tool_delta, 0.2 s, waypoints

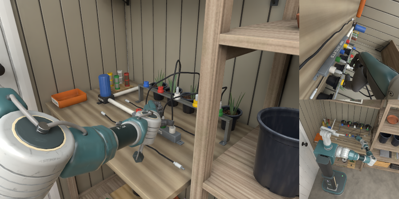R 52 383 683, 72 36 60, -64 -2 77, 16, tips 18 25 106, 17 68 108, 6 43 74, -10 40 66, -21 40 58. Base. Camera 480, -1 41 91, 100 2 0

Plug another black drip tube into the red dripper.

R500520487510513504499t500500500i500500500m500500500r500500499l500500501
